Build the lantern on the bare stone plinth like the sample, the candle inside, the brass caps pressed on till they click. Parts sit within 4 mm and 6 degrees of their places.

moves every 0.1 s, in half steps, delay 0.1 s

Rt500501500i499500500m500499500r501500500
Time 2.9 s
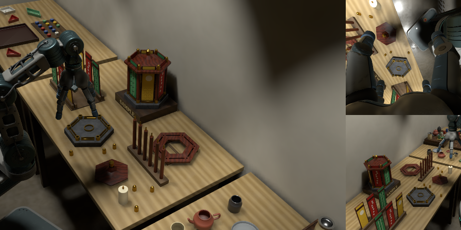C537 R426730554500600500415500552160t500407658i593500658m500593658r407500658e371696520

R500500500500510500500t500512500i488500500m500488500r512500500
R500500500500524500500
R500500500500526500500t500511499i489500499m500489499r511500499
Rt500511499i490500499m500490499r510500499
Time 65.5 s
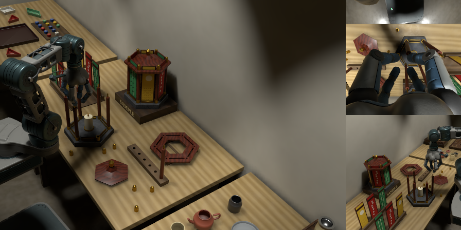C537 R420752594500600500515500599032t500474657i525500657m500526657r475500657e384686532

R600500452
R600504452
R602504452e535494519
R602504452
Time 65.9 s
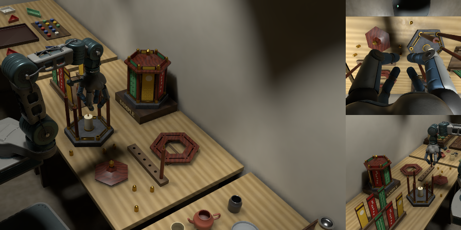C537 R441752584499600500514500599032t500474657i525500657m500526657r475500657e388684537

R602504452
R602504454
R602504454
R601504450
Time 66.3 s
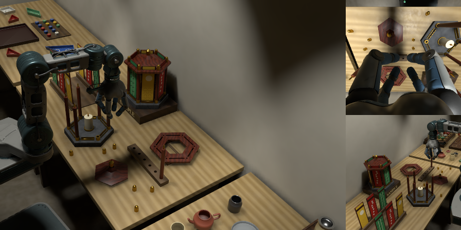C537 R462752573499600500514500599032t500474657i525500657m500526657r475500657e400685541

R602504452
R600504452
R602506454
R602506452
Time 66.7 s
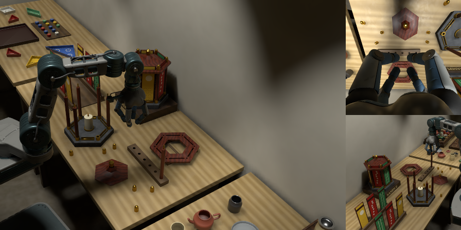C537 R483753563499600500515500599032t500474657i525500657m500526657r475500657e416690544

R602512454
R598518454e590558499
R591532458
R580544463
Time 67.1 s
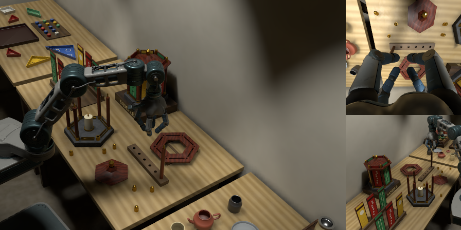C537 R503755552499600500515500599032t500474657i525500657m500526657r475500657e435702544

R552544478
R526536490
R507520496
R502508500
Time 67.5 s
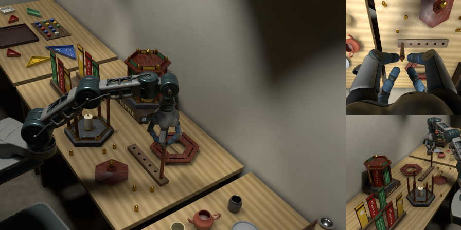C537 R512763548500600500515500599032t500474657i525500657m500526657r475500657e441708543

hold
hold
hold
R500510502
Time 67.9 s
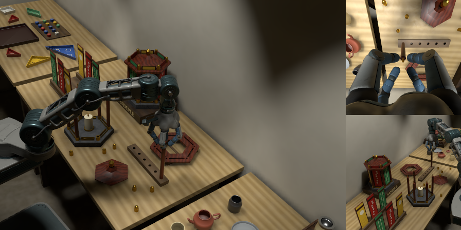C537 R513764548500600500515500599032t500474657i525500657m500526657r475500657e441708542

R500524502e499498502
R500548500500500500500
R500566500
R501576498
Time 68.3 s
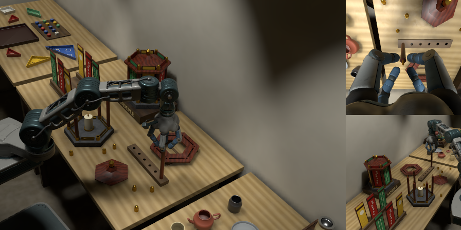C537 R513771548500600500514500599032t500474657i525500657m500526657r475500657e441709542

R500574498t500504500i496500500m500496500r504500500
R500556502
R500534500t500504500i496500500
R500516500t500504500i496500500m500496500r504500500
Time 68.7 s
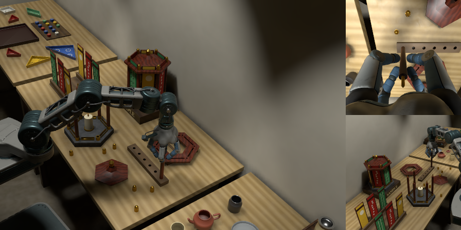C537 R513785548500600500515500599026t500478657i522500657m500523657r478500657e442710542

Rt500504500i496500500r504500500
Rt500504500i496500500m500496500r504500500
Rt500504500i496500500m500496500r504500500
Rt500504500i496500500m500496500r504500500
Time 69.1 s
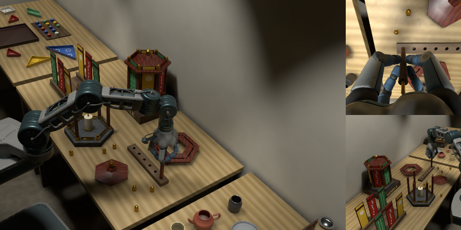C537 R513786548500600500515500599017t500482657i518500657m500519657r482500657e442711542

Rt500504500i495500500m500496500r504500500
Rt500503498i494500497m500495497r505500497
R500492500t500511494i482500490m500483491r517500490
R500480500t500518488i472500481m500472482r528500481
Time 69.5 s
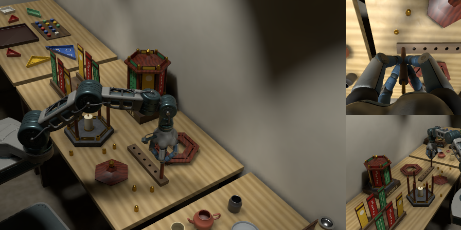C537 R513786548500600500515500599013t500484657i516500658m500517657r484500657e442710542

R495464503t500519488i470500479m500470480r530500480
R486450509
R466450522
R440462541
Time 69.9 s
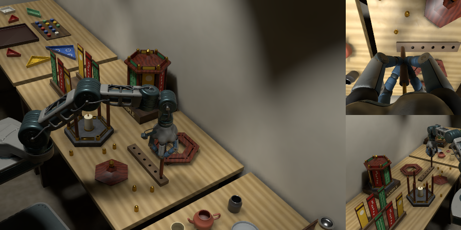C537 R511777549500600500515500599011t500486656i515500657m500516656r485500656e438706543

R420476554
R413486559
R413494559
R413496559
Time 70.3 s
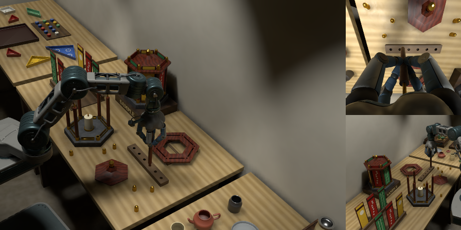C537 R495773561501600500515500599011t500486656i515500657m500516656r485500656e423695545

R411496558
R411496558
R413496559
R414496561
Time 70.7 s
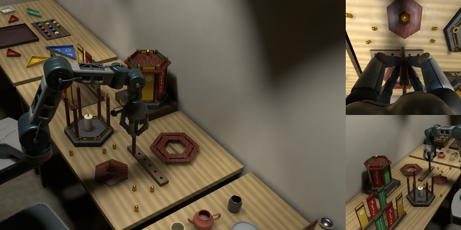C537 R476772573501600500515500599011t500486656i515500657m500516656r485500656e410689546

R414498561e456488496
R413498559
R413496557
R414496561
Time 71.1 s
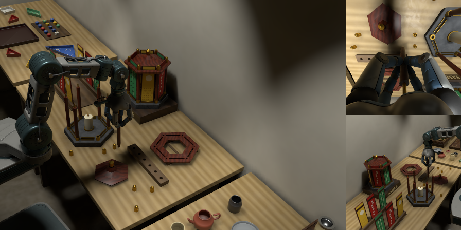C537 R458772586501600500515500599011t500486656i515500657m500516656r485500656e400686545

R416496561
R418496554
R432498545
R454498531
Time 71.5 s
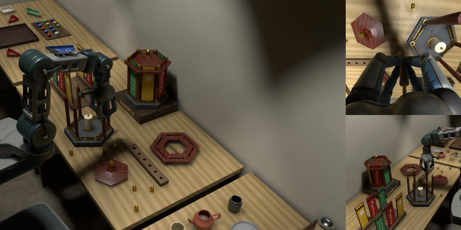C537 R440771598501600500515500599011t500486656i515500657m500516656r485500656e395685546

R475498518
hold
R499500502
hold
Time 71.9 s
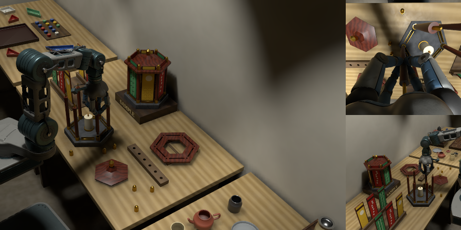C537 R435771602500600500515500599011t500486656i515500657m500516656r485500656e395684546

hold
R500510502t500517490m500471480
R499520504
R499530504
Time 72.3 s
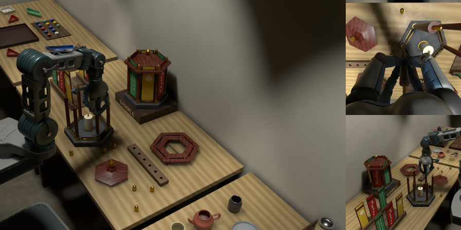C537 R435772602500600500515500599011t500486656i515500657m500515656r485500656e395685547

R500532502
R499528496
R501522494
R499512494
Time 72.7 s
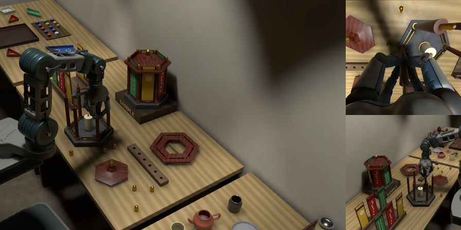C537 R435779602500600500515500599011t500486656i515500657m500515656r485500656e396685548

R500504498
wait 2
Rt500509495i484500491m500484491r516500491
Rt500500501i501500500m500501500r501500500
Rt500498500i502500500m500502500r498500500
R500500500t500496500i504500500m500504500r496500500
Rr496500499
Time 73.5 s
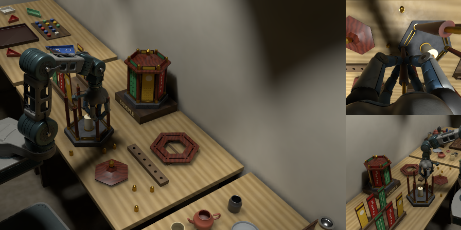C537 R435779602500600500515500599015t500484657i517500657m500518657r483500657e396685548

hold
Rt500498500i503500500m500502500r498500500
Rt500497501r498500501
Ri503500500m500502501r498500501
Rt500498501
hold
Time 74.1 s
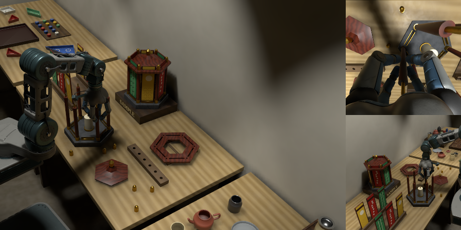C537 R435780602500600500515500599025t500478657i522500657m500522657r478500657e396685548

Rt500499500
hold
R500498500
R500488500
R500472500
R500448500
R500428500
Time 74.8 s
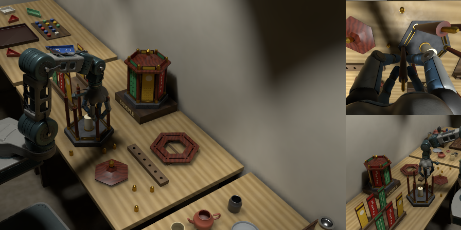C537 R435775602500600500515500599026t500478657i522500657m500522658r478500657e395684546

R500418500
R500420500
R500440500
R500462500
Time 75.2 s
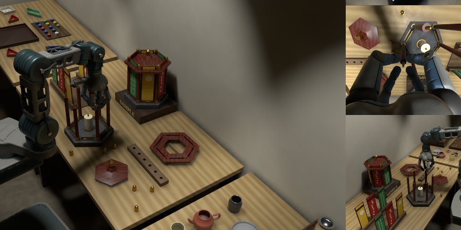C537 R435759601500600500515500599026t500478657i523500657m500522658r478500657e392684544

R500482500
hold
hold
hold
Rt500496501i505500503m500504501r494500502
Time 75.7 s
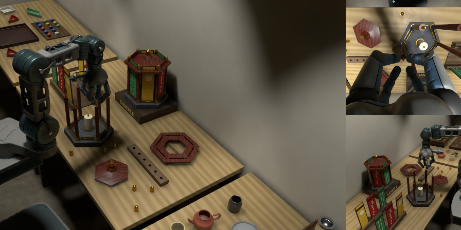C537 R435756601500600500515500599026t500478657i523500657m500522658r478500657e392684544

Rt500479506i526500507m500521506r479500506
Rt500456506i560500504m500546506r435500502
Rt500441500i579500490m500561500r414500487
Rt500451494i571500480m500553494r424500478
